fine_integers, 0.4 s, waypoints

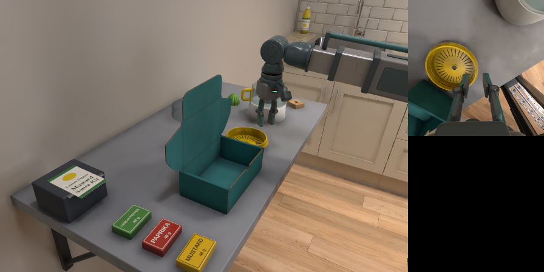R 617 39 960, 0 -1 -100, -63 -78 0, 28. Base. Camera 333 935 1408, 43 -76 -49, -86 -51 2
61733,3878,96000,29565,-10472,45,2772,0,0,0

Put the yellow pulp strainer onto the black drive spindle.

61849,3960,91756,29625,-10506,17,2772,-19,4,0
